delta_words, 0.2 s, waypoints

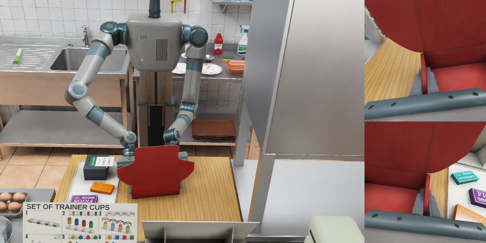R -198 1233 1353, 14 62 -77, -98 -1 -19, 9. L 19 1233 1393, 15 61 -78, -98 0 -19, 10. Base. Camera 1264, 2 53 85, 100 -3 0

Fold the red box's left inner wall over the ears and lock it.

R right 1 near 2 tipnear 1 close 9 L right 3 down 16 near 3 tipnear 5 tipright 1 close 3 B500500500
